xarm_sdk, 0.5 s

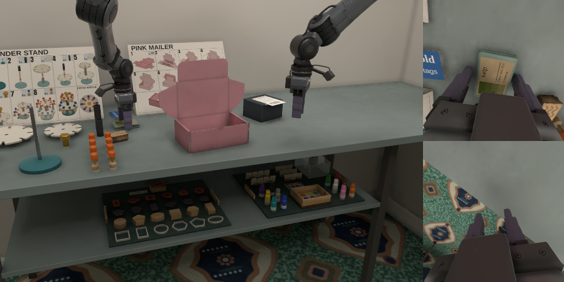R 85 -292 122, 0 0 -100, 77 -64 0, 40. L 453 225 16, 0 0 -100, -99 -10 0, 80. Base. Camera -996 374 522, 88 -30 -38, -32 -95 1
right.set_servo_cartesian([85.3, -291.5, 122.4, 179.9, -0.2, 50.5])
right.set_gripper_position(364)
left.set_servo_cartesian([453.3, 225.5, 16.1, 180.0, -0.1, -84.2])
left.set_gripper_position(726)
base.move(0.0, 0.0, 0.0)

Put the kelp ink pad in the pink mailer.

right.set_servo_cartesian([85.1, -291.5, 122.4, 179.9, -0.2, 50.5])
left.set_servo_cartesian([452.7, 225.4, 14.0, 180.0, -0.1, -84.1])
left.set_gripper_position(546)
base.move(0.1, 0.1, 0.0)
